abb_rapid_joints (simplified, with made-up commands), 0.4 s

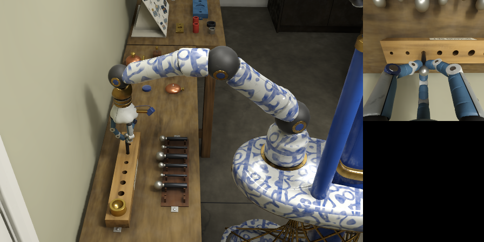R joints -28 43 -28 75 20 68 -75, 600 114 117, -1 0 -100, 27 96 0, 7, tips 0 -11 145, 10 6 145, -10 6 145. Torso joints 535. Base. Camera 149 1090 1060, 19 -75 -63, -97 -26 1
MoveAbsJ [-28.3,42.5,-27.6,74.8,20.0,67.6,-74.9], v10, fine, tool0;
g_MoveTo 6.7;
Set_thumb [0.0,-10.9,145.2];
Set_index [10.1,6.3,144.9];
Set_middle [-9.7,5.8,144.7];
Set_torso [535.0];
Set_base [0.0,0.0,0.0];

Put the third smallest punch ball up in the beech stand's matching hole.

MoveAbsJ [-28.3,42.8,-27.5,75.2,20.1,67.0,-75.0], v10, fine, tool0;
g_MoveTo 0.0;
Set_thumb [0.0,-7.1,143.3];
Set_index [5.2,3.9,142.7];
Set_middle [-5.1,3.0,142.6];
Set_base [-0.1,0.1,0.0];
